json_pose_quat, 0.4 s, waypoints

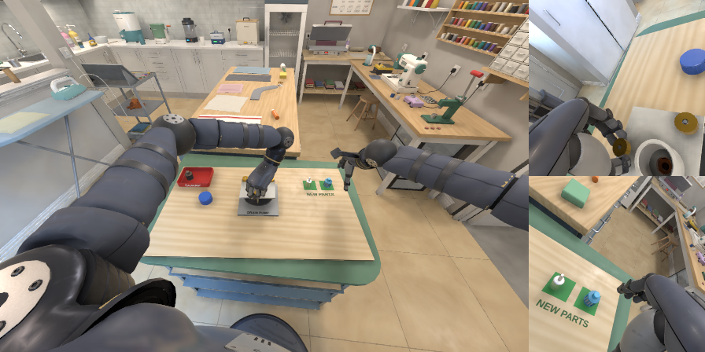R 670 -73 168, 0 0 -100, 97 24 0, 96, tips 15 -12 123, 21 106 124, 4 106 125, -13 107 122, -28 104 102. L 501 210 133, 0 0 -100, 92 -39 0, 18, tips 15 -30 124, 24 -63 125, 6 -62 125, -10 -40 66, -21 -39 60. Base. Head 22 46. Camera 125 30 649, 65 26 -72, 38 -93 0
{"right": {"position": [0.670, -0.073, 0.168], "rotation": [0.002, 0.615, 0.789, -0.001], "gripper": 0.096, "thumb": [0.015, -0.012, 0.123], "index": [0.021, 0.106, 0.124], "middle": [0.004, 0.106, 0.125], "ring": [-0.013, 0.107, 0.122], "little": [-0.028, 0.104, 0.102]}, "left": {"position": [0.501, 0.210, 0.133], "rotation": [0.000, 0.833, 0.553, 0.000], "gripper": 0.018, "thumb": [0.015, -0.030, 0.124], "index": [0.024, -0.063, 0.125], "middle": [0.006, -0.062, 0.125], "ring": [-0.010, -0.040, 0.066], "little": [-0.021, -0.039, 0.060]}, "base": [0.000, 0.000, 0.000], "head": [0.385, 0.799]}

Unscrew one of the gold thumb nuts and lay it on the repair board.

{"right": {"position": [0.670, -0.072, 0.168]}, "left": {"position": [0.501, 0.211, 0.133], "rotation": [-0.001, 0.571, 0.821, 0.000], "gripper": 0.000, "thumb": [0.017, -0.052, 0.116], "index": [0.022, -0.054, 0.122], "middle": [0.005, -0.051, 0.120], "ring": [-0.010, -0.040, 0.060], "little": [-0.021, -0.039, 0.055]}}
